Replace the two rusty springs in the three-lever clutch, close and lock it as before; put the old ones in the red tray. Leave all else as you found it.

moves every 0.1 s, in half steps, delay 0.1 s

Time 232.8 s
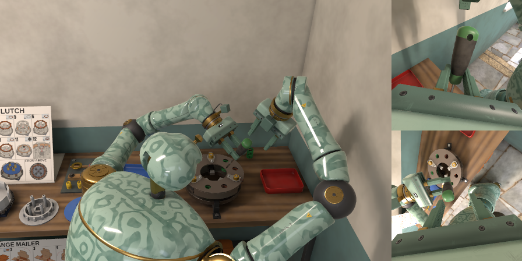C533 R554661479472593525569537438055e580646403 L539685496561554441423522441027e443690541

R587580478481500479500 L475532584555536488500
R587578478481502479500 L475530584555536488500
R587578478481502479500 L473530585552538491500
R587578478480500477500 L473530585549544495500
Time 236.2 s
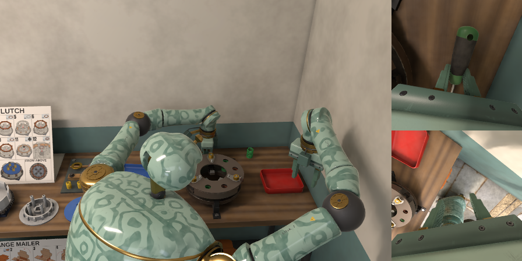C533 R588693471500600500575500433055e585652400 L513746566495600500498500600027e449683539

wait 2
L499502498
L499504498
L499506498
L500508500
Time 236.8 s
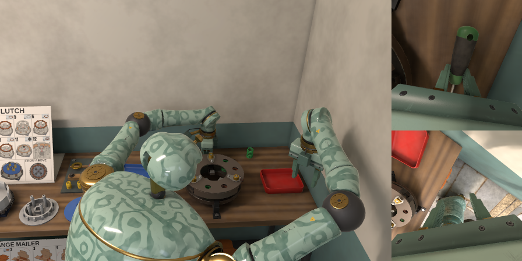C533 R588693471500600500575500433055e585652400 L513747566495600500499500600027e449684539

L500508500
L499498498
hold
hold
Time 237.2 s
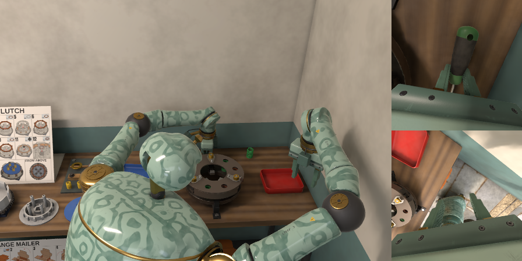C533 R587693471500600500575500433055e585652400 L513747566495600500499500600027e449684539

hold
hold
L500498500
L500498500500500500517
hold
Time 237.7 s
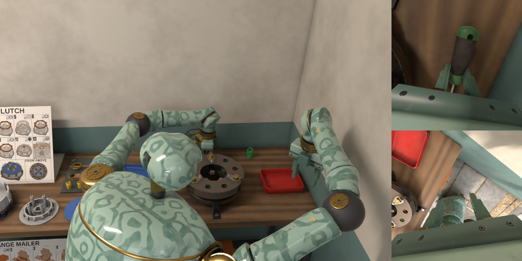C533 R588693471500600500575500433055e585652400 L513747566495600500499500600027e449684539

hold
hold
hold
hold
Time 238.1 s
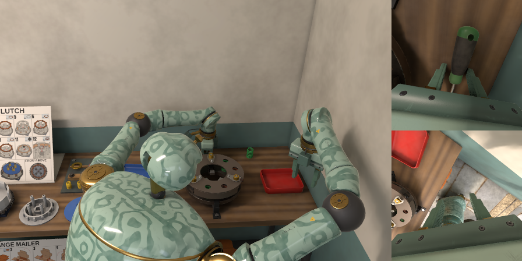C533 R588693471500600500575500433055e585652400 L513747566495600500499500600044e449684539

L500484500
L502442499
L504400499
L503380497
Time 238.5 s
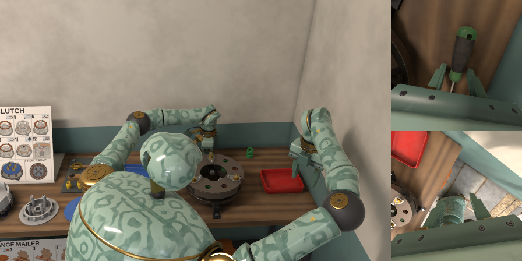C533 R588693471500600500575500433055e585652400 L514743566495600500499500600044e449681539

L498382492
L482394478499500498500
L464408461
L442432443501500497500
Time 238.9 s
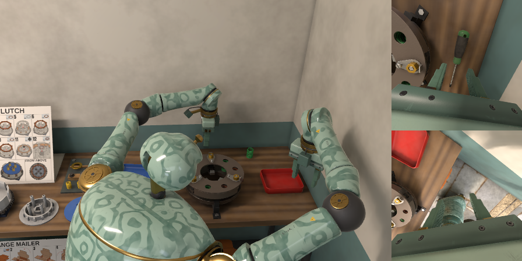C533 R588693471500600500575500433055e585652400 L513719565496600500498500600044e448668537

L429450431501500497500
L423460424499500496500
L423462424
L421462425499500498500
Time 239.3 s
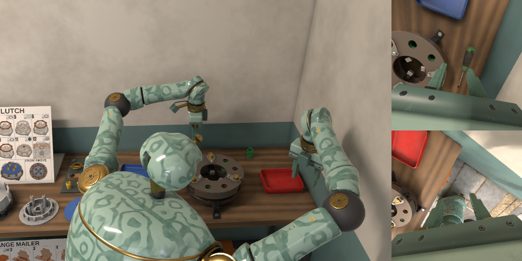C533 R588693471500600500575500433055e585652400 L500707551499600501499499600044e430662537

L431466432499500498500
L459480459
L485494486
L499500498498500501500
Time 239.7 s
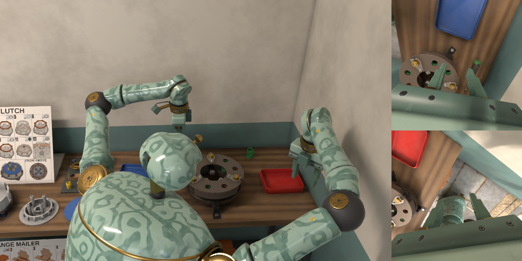C533 R587692471500600500575500433055e585652400 L487700539500600501499499600044e416661536

L500500500
B500501502
B498506511
B494515525
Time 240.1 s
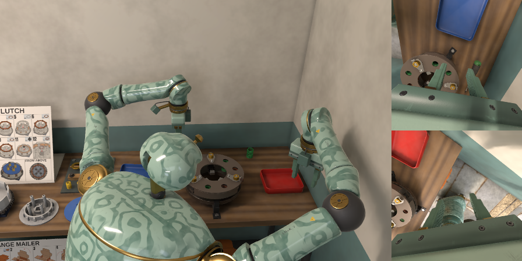C533 R587693471500600500575500433055e585652401 L487700539500600500498500600044e416661536

B490524541
B487531555
B485536565
B483540571
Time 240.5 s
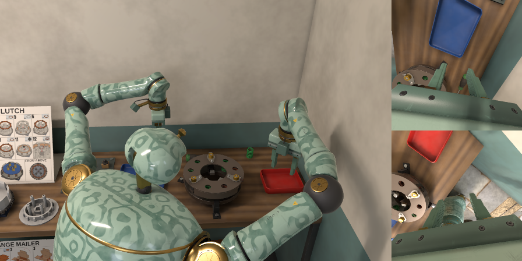C533 R570693489500600500581500442055e575652418 L462700545500600500488500599044e392661534

B482541573
B482540571
B484537565
B487531555
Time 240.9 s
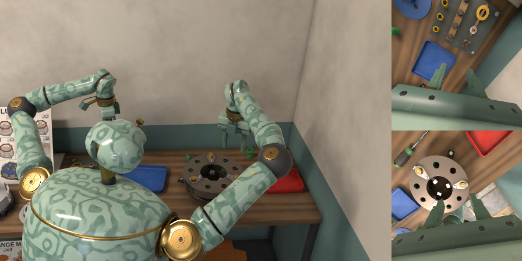C533 R531693516500600500592500460055e551652448 L414700549500600500467500594044e348661524

B490524542
B494515527
hold
hold
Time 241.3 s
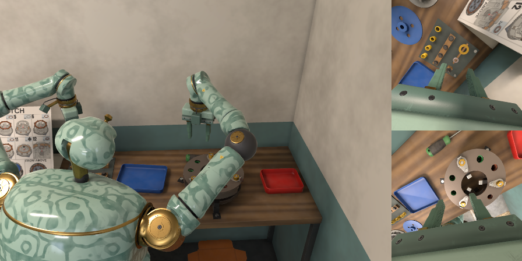C533 R504692529501600500596499473055e533652464 L383700546501600500455500589044e322661512

hold
hold
hold
hold
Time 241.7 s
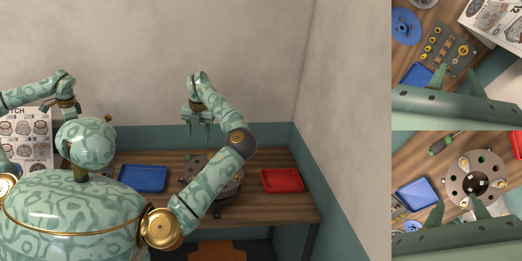C533 R505693529500600500596500472055e533652464 L385700546500600500455500589044e322661512

hold
R528538510500482500483
R553574521498464501466
R569596526498454501500
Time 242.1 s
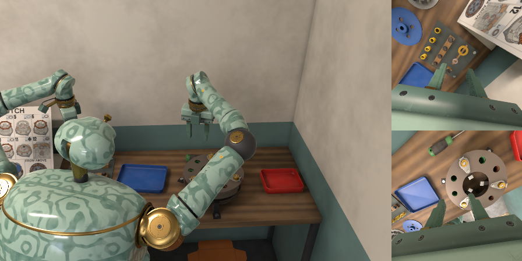C533 R506695530500600500597500477038e534653464 L384700546500600500455500589044e322661512

R565592525499456503500
R541576516501472502500
R519558506500488500500
R504532501
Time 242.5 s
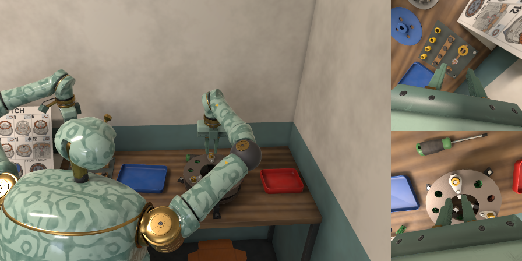C533 R519714535499600499600502505021e538663466 L385700546500600500455500589044e322661512

R499510498502500499497
R499498498502500499497
hold
hold
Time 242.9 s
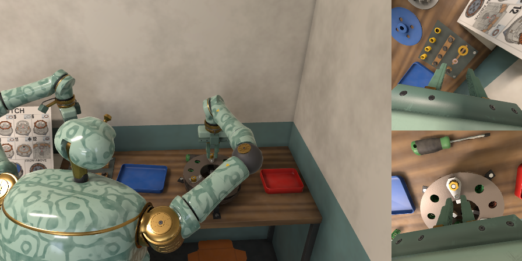C533 R519718535499600499600501507018e539665466 L385700546500600500455500589044e322661512

hold
R499508498
R500518500
R500524500
R500522500
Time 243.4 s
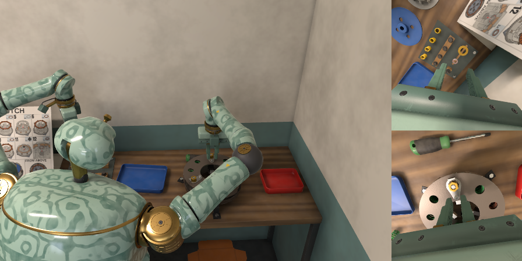C533 R519720535499600499600501507018e540666466 L385700546500600500455500589044e322661512

hold
R499504498
hold
R500498500500500500491
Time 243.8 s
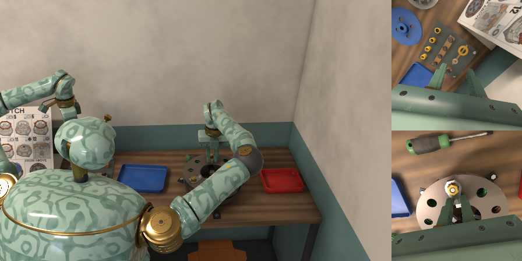C533 R519723535499600499600501507018e540668466 L385700546500600500455500589044e322661512

R500498500
hold
R499498498500500500497
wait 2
R500496500
R500492500
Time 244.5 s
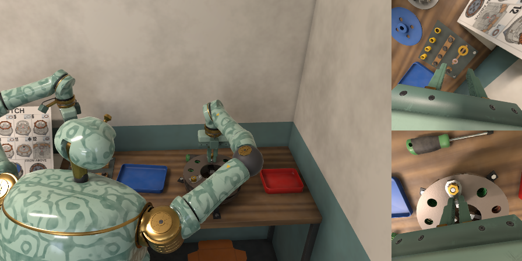C533 R519723535499600499600501507010e540668466 L385700546500600500455500589044e322661512

R500482500
R501470497
R499470498
R499482498
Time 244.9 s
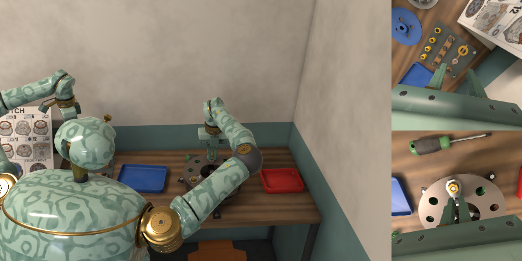C533 R519720535499600499600501507010e540666466 L385700546500600500455500589044e322661512

hold
hold
hold
R451498505500504500500
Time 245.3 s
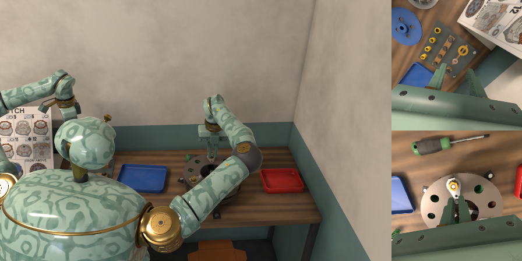C533 R519718535499600499600501507010e539665466 L385700546500600500455500589044e322661512

R405498512500508500500
R379496516499510498500
R381494516500510500500
R382496513500510500500
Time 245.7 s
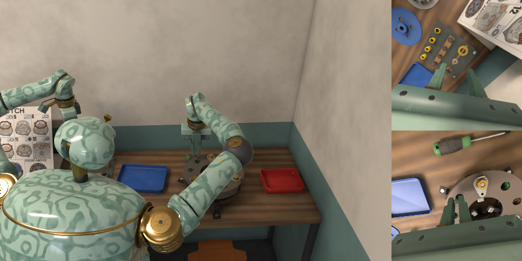C533 R501717538500600499600500501010e533665472 L384700546500600500455500589044e322661512

R382498513501510502500
R381502516501510502500
R387508514501508502500
R403534511500506500500
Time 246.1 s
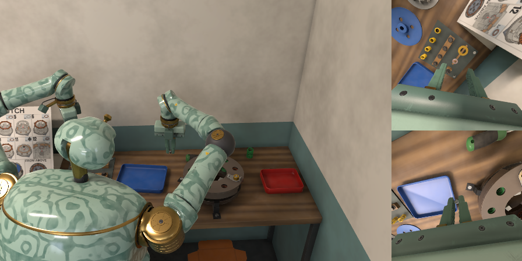C533 R476718541499600498600500494010e521664482 L385700546500600500455500589044e322661512

R423560508
R443580506
R459582503
R479554501
